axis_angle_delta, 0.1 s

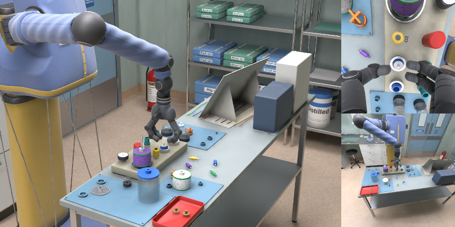R 676 -56 50, 0 0 -100, -100 0 0, 33, tips 0 -28 159, 15 27 160, -15 27 160. Base. Camera 1766 -1876 1052, -46 80 -38, 87 50 0

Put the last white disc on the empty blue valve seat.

position: -0.1 0.3 1.1; gripper: 3.3; thumb: 0.0 0.0 0.0; index: 0.0 0.1 0.0; middle: 0.0 0.0 0.0
base: 0.0 0.0 0.0
